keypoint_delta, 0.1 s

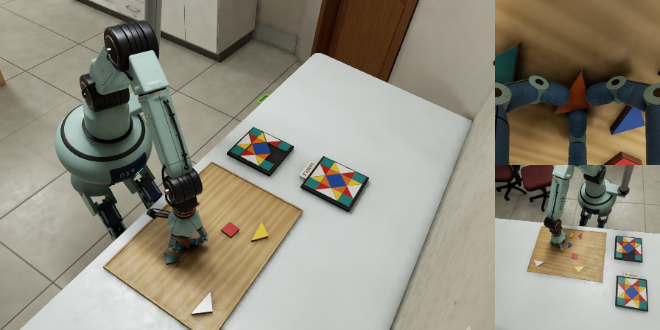R -97 1023 667, -1 100 0, 60 0 80, 19, tips 0 -17 132, 15 9 132, -15 9 132. Base. Camera 1036, 6 72 69, 100 -8 0

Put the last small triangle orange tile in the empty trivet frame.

R502487504509499511492499487t500505497i493495495m507495495 B500500500
